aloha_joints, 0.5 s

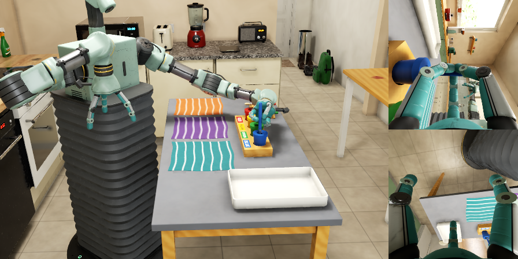R joints 102 56 -73 131 -116 133 120, 342 -249 252, 0 0 -100, 0 100 0, 142, tips 0 -82 147, 71 41 147, -71 41 147. L joints 49 39 -37 50 -61 82 -87, 649 256 137, 40 -92 0, 46 20 87, 8, tips 0 10 145, 6 -1 143, -16 -9 147. Torso joints 386. Base. Camera 1314 -1033 739, -56 72 -41, 80 60 -3
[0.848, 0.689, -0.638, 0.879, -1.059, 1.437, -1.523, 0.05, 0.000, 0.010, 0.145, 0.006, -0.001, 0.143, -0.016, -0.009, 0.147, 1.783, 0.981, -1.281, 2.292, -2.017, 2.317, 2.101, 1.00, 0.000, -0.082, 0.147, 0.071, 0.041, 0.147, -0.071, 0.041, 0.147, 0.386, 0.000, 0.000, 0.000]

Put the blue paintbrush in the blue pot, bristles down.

[0.848, 0.690, -0.638, 0.880, -1.059, 1.438, -1.523, 0.11, 0.000, 0.015, 0.145, 0.011, -0.003, 0.143, -0.021, -0.011, 0.147, 1.783, 0.981, -1.281, 2.292, -2.017, 2.317, 2.101, 1.00, 0.000, -0.082, 0.147, 0.071, 0.041, 0.147, -0.071, 0.041, 0.147, 0.386, 0.000, 0.000, 0.000]
